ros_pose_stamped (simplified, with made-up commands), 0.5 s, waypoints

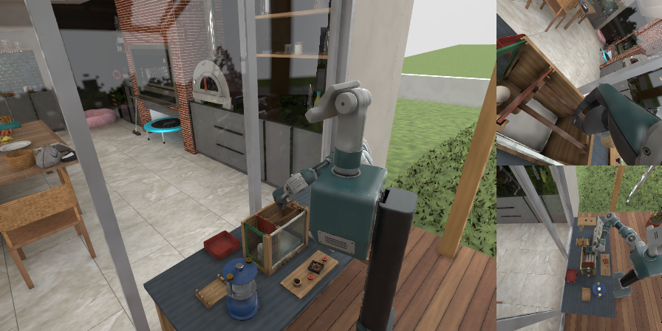R 411 -308 1015, 0 -25 -97, 97 -24 6, 0, tips 15 37 125, 16 57 126, 6 44 64, -10 42 58, -22 41 52. Base. Camera -125 744 1803, 51 -75 -43, -84 -55 -5
pose: {position: {x: 0.4115, y: -0.3085, z: 1.0154}, orientation: {x: 0.783, y: 0.610, z: -0.077, w: 0.097}}
gripper: {position: 0.0000}
thumb: {thumb_x: 0.0155, thumb_y: 0.0370, thumb_z: 0.1248}
index: {index_x: 0.0161, index_y: 0.0571, index_z: 0.1258}
middle: {middle_x: 0.0063, middle_y: 0.0443, middle_z: 0.0642}
ring: {ring_x: -0.0103, ring_y: 0.0419, ring_z: 0.0577}
little: {little_x: -0.0215, little_y: 0.0411, little_z: 0.0524}
base: {forward: 0.0000, left: 0.0000, turn_left: 0.000}

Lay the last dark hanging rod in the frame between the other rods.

pose: {position: {x: 0.4158, y: -0.3103, z: 1.0014}, orientation: {x: 0.788, y: 0.603, z: -0.078, w: 0.096}}
thumb: {thumb_x: 0.0163, thumb_y: 0.0450, thumb_z: 0.1223}
index: {index_x: 0.0172, index_y: 0.0492, index_z: 0.1235}
middle: {middle_x: 0.0063, middle_y: 0.0443, middle_z: 0.0640}
ring: {ring_x: -0.0105, ring_y: 0.0421, ring_z: 0.0575}
little: {little_x: -0.0208, little_y: 0.0406, little_z: 0.0527}
base: {forward: 0.0000, left: -0.0001, turn_left: 0.000}
